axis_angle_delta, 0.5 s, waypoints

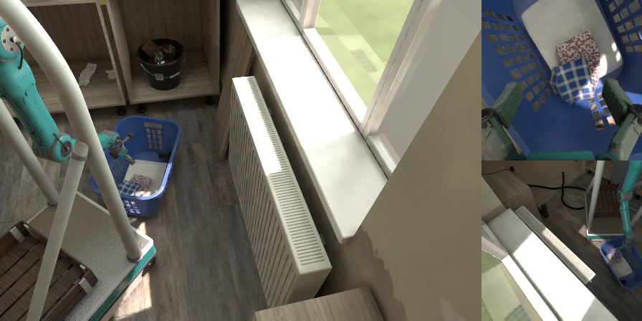R 661 111 323, 30 9 -95, -3 -99 -11, 96. Camera -91 -977 1813, 56 30 -77, 53 -85 5

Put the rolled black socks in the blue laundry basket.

position: -1.2 -0.3 11.9; rotation: 0.59 -0.77 -0.24 0.2
